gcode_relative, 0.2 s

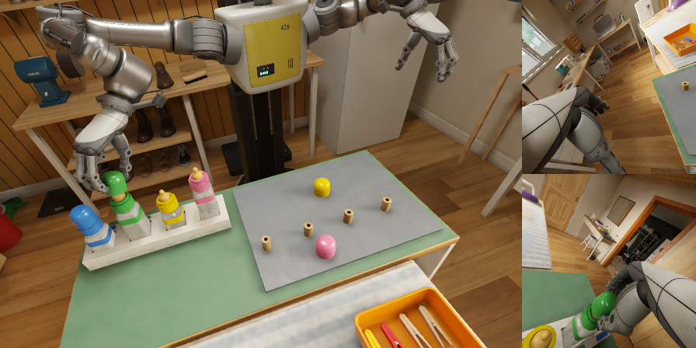R 494 -591 1051, 14 -19 -97, 57 -78 24, 38, tips 14 23 134, 26 77 135, 7 77 135, -11 47 60. L 530 241 1096, 0 0 -100, -96 -29 0, 104, tips 9 10 133, 25 -112 135, 7 -113 135, -11 -113 131. Base. Camera 1024 -445 1413, -70 26 -66, 42 90 -9

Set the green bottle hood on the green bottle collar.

T1 G91 G1 X-0.7 Y-0.2 Z-11.7 A0.6 B0.3 C0.0 S23.4
